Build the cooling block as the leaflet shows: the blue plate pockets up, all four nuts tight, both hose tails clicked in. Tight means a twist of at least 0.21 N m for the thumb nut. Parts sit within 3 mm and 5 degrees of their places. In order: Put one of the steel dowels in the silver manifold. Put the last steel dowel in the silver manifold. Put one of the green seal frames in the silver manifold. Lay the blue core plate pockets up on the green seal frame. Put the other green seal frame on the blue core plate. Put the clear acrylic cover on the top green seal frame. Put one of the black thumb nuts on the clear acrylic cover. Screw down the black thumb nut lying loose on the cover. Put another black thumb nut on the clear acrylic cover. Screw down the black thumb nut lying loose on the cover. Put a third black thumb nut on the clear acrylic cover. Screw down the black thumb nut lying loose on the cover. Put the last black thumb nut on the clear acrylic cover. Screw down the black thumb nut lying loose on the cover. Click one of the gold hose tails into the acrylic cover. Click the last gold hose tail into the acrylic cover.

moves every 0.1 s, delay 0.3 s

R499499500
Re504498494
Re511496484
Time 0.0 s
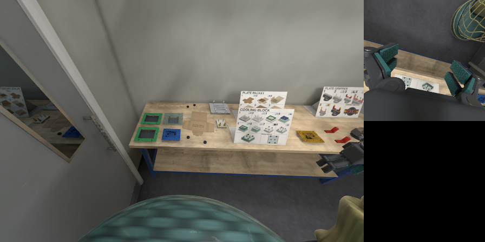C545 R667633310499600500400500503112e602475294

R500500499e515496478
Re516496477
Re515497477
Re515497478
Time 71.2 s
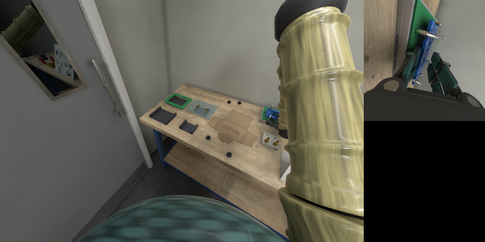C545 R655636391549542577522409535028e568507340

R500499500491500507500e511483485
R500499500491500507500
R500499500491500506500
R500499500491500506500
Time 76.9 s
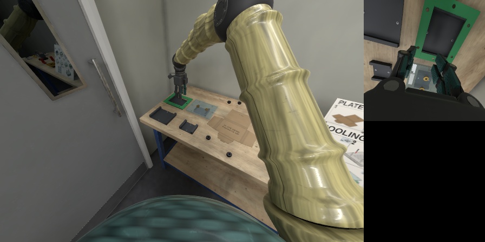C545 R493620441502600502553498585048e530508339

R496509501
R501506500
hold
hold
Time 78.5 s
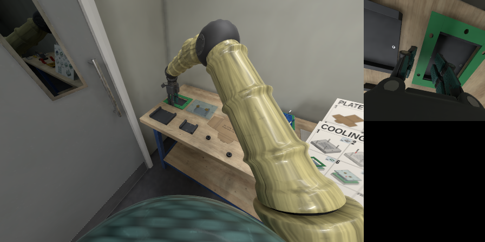C545 R481640443500600500553500585045e522524346

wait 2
R500499500500500500460
R500499500500500500460
R500500500500500500460
hold
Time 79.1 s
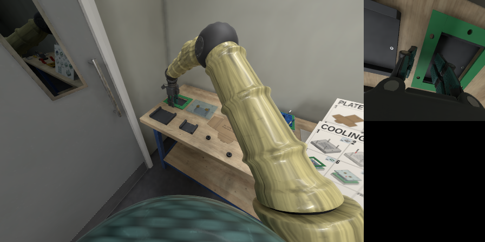C545 R481642444500600500553500585045e522525347

hold
R500499499500500500460
hold
R500499500
hold
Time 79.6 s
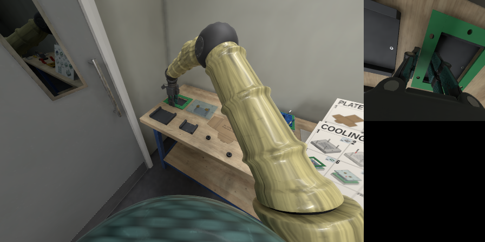C545 R481642444500600500553500585027e522525347

hold
hold
hold
hold
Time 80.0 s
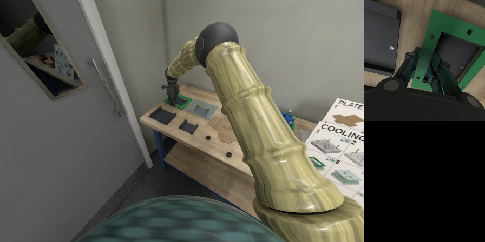C545 R481642444500600500553500585028e522525347

R500493500
R501485499e505492498
R503471498
R508461497
R521460493
R535467489
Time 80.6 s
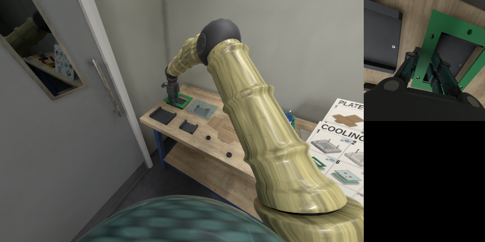C545 R481638443500600500553500585028e523523346

R546480486e532470488
R551492485
R553498484
R553499483
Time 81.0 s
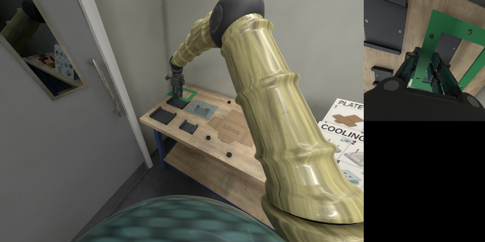C544 R492623440500600501553500585028e529510341

R552499483e533482490
R553499484e534484490
R552500484e533486489
R552499484e532487488
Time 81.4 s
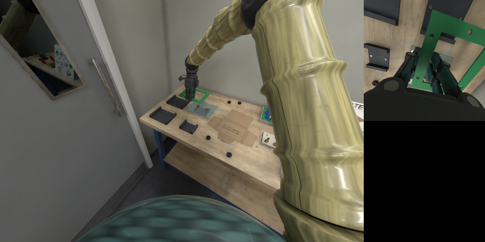C545 R515622433500600500553500585028e543500336

R553498483e533488488
R553498483e533489487
R552500484e532491487
R552500484e532492487
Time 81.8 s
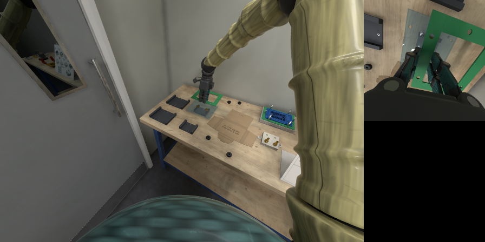C545 R538622426500600500553500585028e558494332

R552499484e531492486
R552499483e532494486
R552498484e531495485
R552499484e531496484
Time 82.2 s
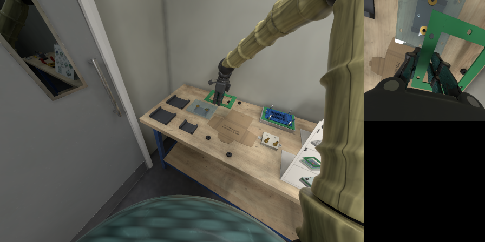C545 R561622419499600500553500585028e573490326

R552499483e531497484
R553499483e531497484
R552499484e531499484
R551499484e530500484
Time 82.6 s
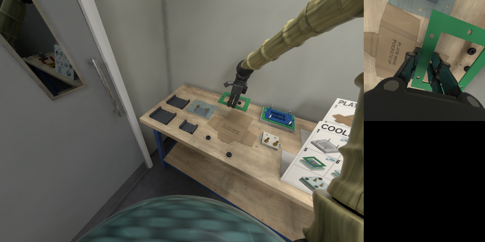C545 R584622412499600500553500585028e588488320

R552499484e529501483
R552499484501501499500e529502482
R552499484
R552499483
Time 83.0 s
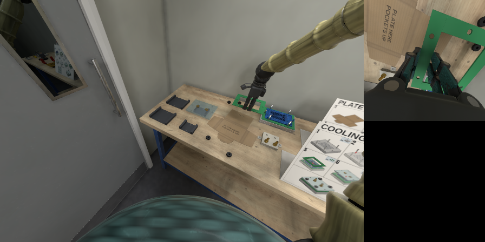C545 R606622405499600500553500585028e602488312

R552499483e528505483
R552499484e529507482
R550498485e526508483
R546500485e523508485
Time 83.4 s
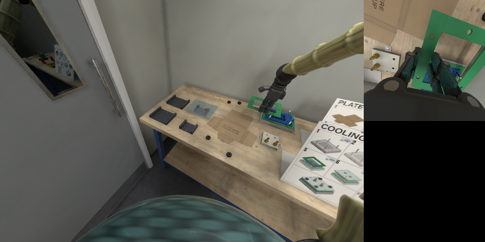C545 R629622398500600501553500585028e615489305

R534505489
R522510493
R510512497
R502509499
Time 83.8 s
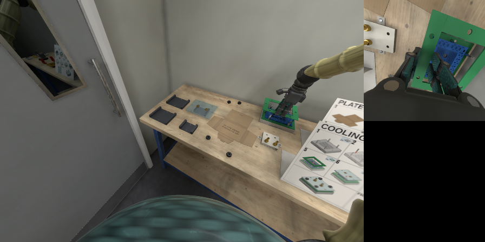C545 R650622392499600501553500585028e627492297

R499505500
hold
hold
hold
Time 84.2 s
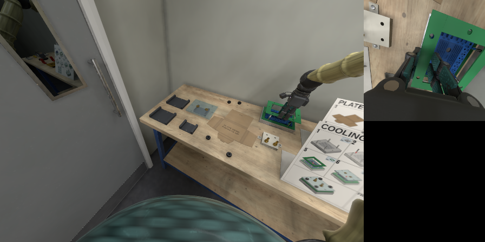C545 R654627391500600501553500585028e630495297

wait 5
R498498499
hold
hold
hold
hold
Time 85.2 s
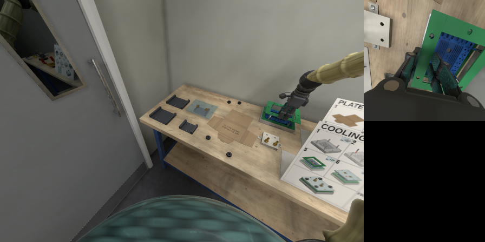C545 R654627391500600501553499585028e630495298

R499500500
R499501501
R500502501
R500503501
R499504500
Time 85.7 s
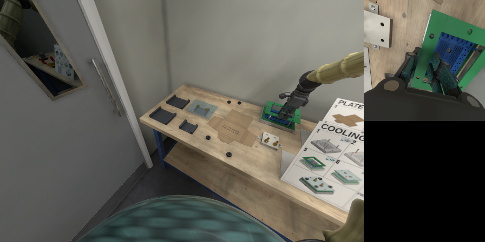C545 R654627391500600501553499585028e630495298

R499504500
R499504500
R499505500500500500500
R500505500
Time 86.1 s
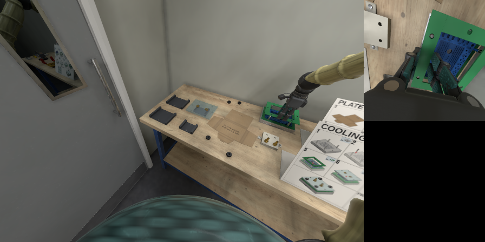C545 R654629391500600501553499585028e630496299

R500504500
R499504499e504504500
R499504499e504504500
R499504500
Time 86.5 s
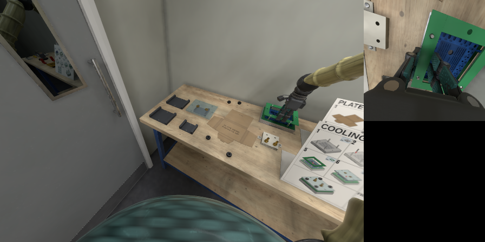C545 R654631391500600500553500585028e630497300

R499504500500500500500
R499504500
R500504499
R500504499
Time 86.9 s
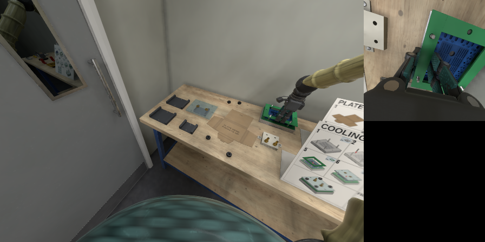C545 R654633391500600500553500585028e631499301

R499505499
R499505500
R499504500
R499503500
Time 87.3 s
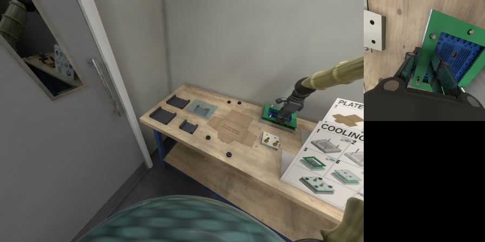C545 R654636391500600500553500585028e631500301

R499502499
hold
R499502499
hold
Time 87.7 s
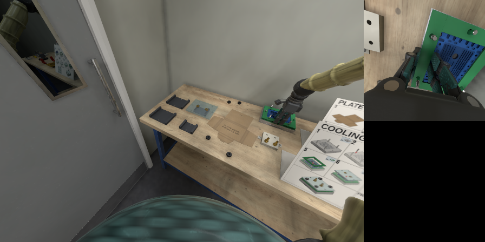C545 R654638391500600500553500585028e631501303

hold
R500499500
R500499500500500500500
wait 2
R499500500500500500514
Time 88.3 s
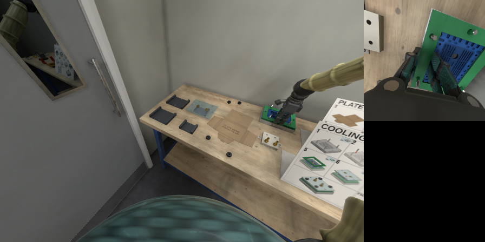C545 R654637391500600500553500585028e631501303

hold
hold
hold
hold
hold
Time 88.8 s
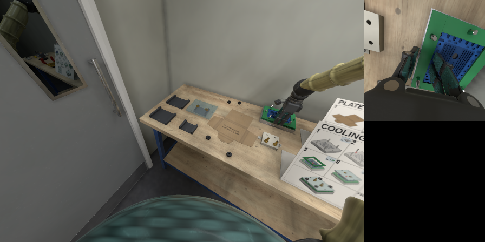C544 R654638391500600500553500585042e631501303

R499494499
R499487499
R497474500500499500500
R491464502500497500540e495484487
R476466507500491500540e491485491
R462478512499486500540e487489500
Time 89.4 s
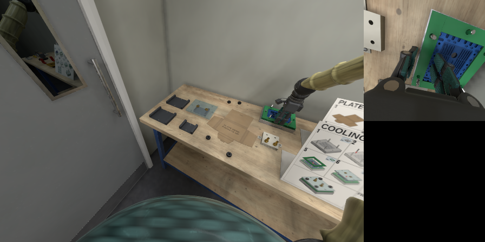C545 R654635391500600500553500585042e630499301

R454490515499483500540e486494508
R452497517500482500526e486497511
R451500516500482500500e487499513
R451500515500482500500e487500513
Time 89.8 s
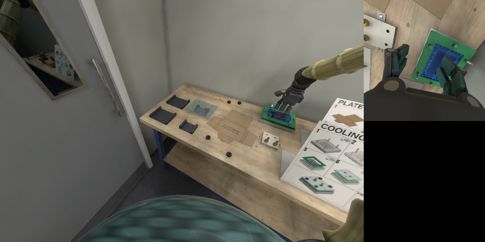C544 R645622394500600500542500591082e627493299

R451499515500481500500e487500513
R451499515500481500500e487502514
R452499516500482501500e486503515
R451500516500482501500e485504516
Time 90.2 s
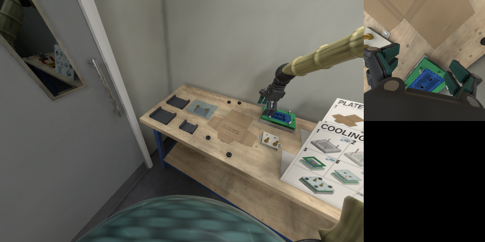C544 R624622401500600500516500599108e620492304

R451500516500482500500e486504516
R451499516501482500500
R452499515501482501500
R451499516500482501500
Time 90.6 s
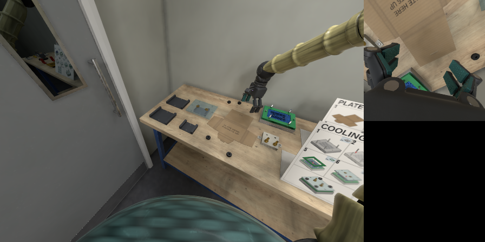C545 R603622408500600500488500599108e613493311

R451500516500482500500e483509518
R451500516500482500500
R452500515500482501500
R451499515500481501500
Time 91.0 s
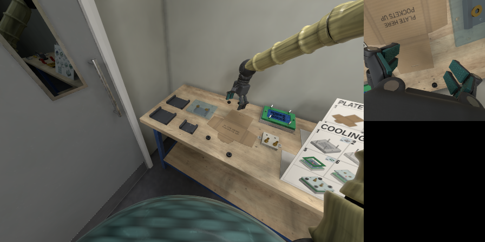C544 R582622415500600500461500592108e605495318

R451500515501482500500e481511518
R451500516501482500500
R455500515500483500500
R458500514500484501500
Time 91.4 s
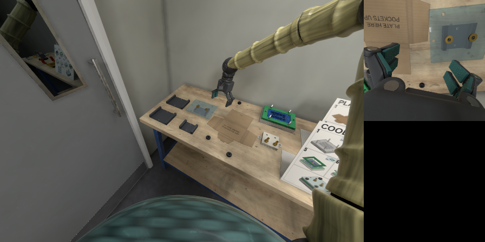C544 R561622421500600499437501578108e596499326

R466505511501487501500
R477509507501491500500e491511511
R489511503500496500500
R497509501
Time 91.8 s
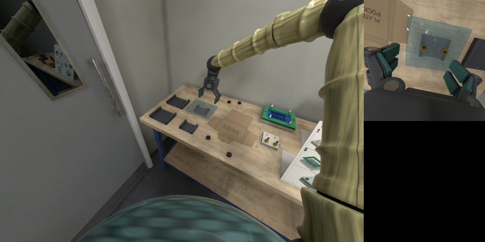C545 R541622428500600500419500559108e587504334

R500505500
R500501499
hold
R500500500
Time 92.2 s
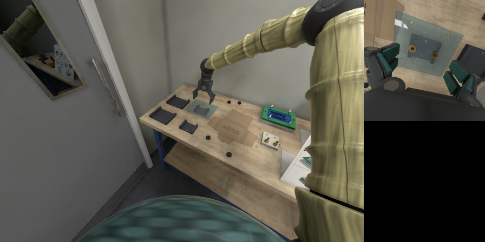C545 R535626430500600500415500552108e584508338

hold
hold
hold
R500504500500500500494
R500510499
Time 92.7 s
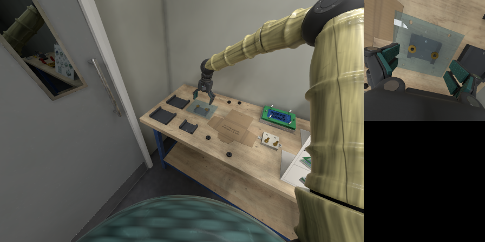C545 R535626430500600500415500552108e584508338

R500519499
R500525499
R500526499
R501522499
R501515499e502508504
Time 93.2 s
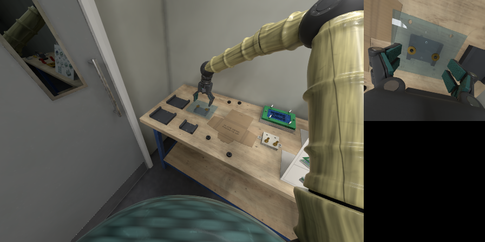C545 R535631430500600500415500552102e583510339

R500509499
hold
hold
hold
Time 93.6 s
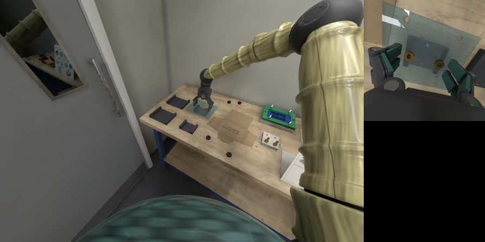C545 R535640429500600500415500552102e583514342

R500500500501501500460
R500500500500501500460
R499500500500500500460
R499501500500500500490
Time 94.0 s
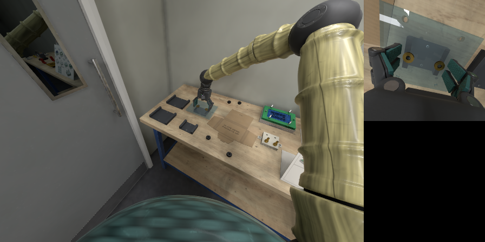C544 R535641429500600500415500552102e583515342

R500500500500500500490
R500500500500500500490
hold
hold
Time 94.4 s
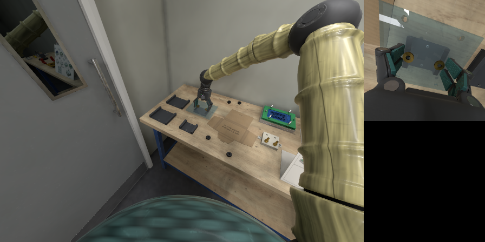C545 R535641429500600500415500553093e583514342

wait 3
R500494500
R500486500
R502471499
R507459497e512481485
R521458495
R535466493
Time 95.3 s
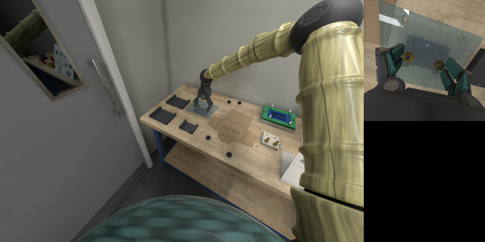C545 R535639429500600500415500553093e583513341

R546479492
R551490491e536495481
R552497489500500500500e537500482
R554498489e535500481
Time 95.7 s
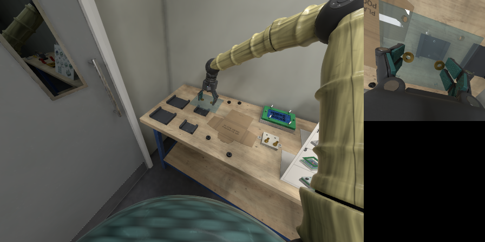C545 R544624427500600500415500553093e590505334

R553498489e533501482
R552497490e532501482
R552497490e530502481
R552498490e530504481
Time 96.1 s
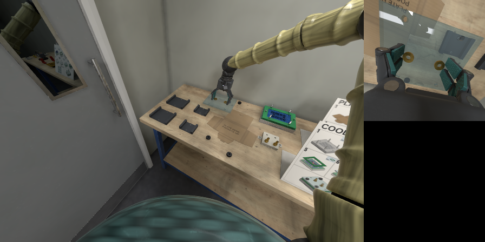C545 R567621423500600500415499553093e606504325

R552499489e529505481
R553497490e528504480
R553498490e527506481
R552498490e526507481
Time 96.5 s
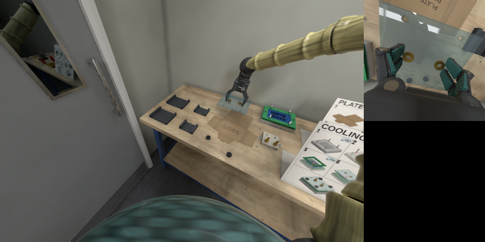C545 R589621419499600500415499553093e620505317

R552498489e525508481
R552497489e524508481
R552497489e523509482
R551498490e522510483
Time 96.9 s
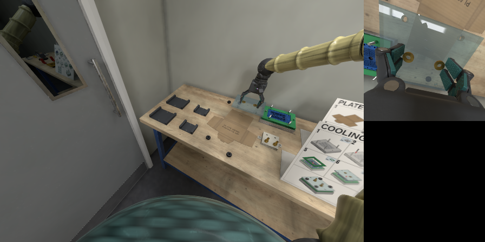C545 R613621415499600500415499553093e632508309

R552498490e520510483
R552498490501501500500e519511484
R549498490e517511485
R544498491e515511489
